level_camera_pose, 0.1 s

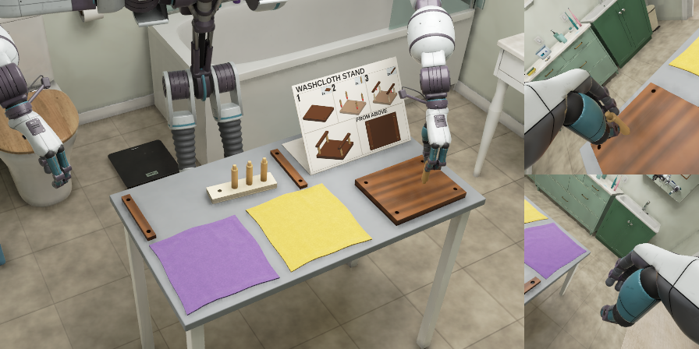R -504 1102 1311, 1 100 1, 66 0 -75, 40, tips 21 28 153, 34 88 155, 9 89 154. L 548 1282 1612, 0 100 0, -20 0 98, 9, tips 22 -44 153, 33 -77 155, 8 -69 154. Base. Camera 2221, 2 64 77, 100 -2 0
R374776578501600501566500425040t500500500i500500500m500500500 L637820653500600500480500598009t500500500i500500500m500500500 B500500500

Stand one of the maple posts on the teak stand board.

Ri500500499m501500500 L650821654500600500481500598000t503488497i498511497m500501500
